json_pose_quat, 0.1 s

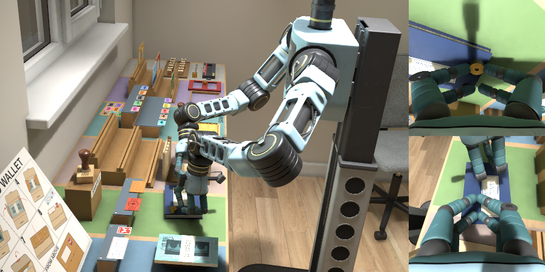R 379 140 44, -18 68 -71, 97 25 0, 0, tips 18 -6 130, 19 7 130, -19 8 130, -19 -5 130. L 365 262 14, 15 9 -99, -51 86 0, 15, tips 19 16 108, 19 -16 109, -19 -10 106, -19 10 106. Base. Camera 207 1393 795, 10 -90 -42, -99 -13 6
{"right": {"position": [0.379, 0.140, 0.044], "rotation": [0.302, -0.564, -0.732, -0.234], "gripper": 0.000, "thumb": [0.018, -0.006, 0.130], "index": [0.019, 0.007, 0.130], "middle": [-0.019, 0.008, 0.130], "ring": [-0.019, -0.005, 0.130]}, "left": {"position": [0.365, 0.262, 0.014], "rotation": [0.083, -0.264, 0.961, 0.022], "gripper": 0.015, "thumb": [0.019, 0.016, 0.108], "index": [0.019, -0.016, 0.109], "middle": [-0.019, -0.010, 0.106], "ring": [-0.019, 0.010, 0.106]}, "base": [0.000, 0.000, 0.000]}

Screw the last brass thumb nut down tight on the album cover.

{"right": {"position": [0.379, 0.140, 0.041], "rotation": [0.302, -0.565, -0.731, -0.233], "thumb": [0.018, -0.005, 0.129], "index": [0.019, 0.003, 0.129], "middle": [-0.019, 0.006, 0.129], "ring": [-0.019, -0.003, 0.129]}, "left": {"position": [0.368, 0.249, 0.013], "rotation": [0.085, 0.050, 0.995, -0.001], "gripper": 0.000, "thumb": [0.019, 0.011, 0.106], "index": [0.019, -0.010, 0.105], "middle": [-0.019, -0.009, 0.105]}}
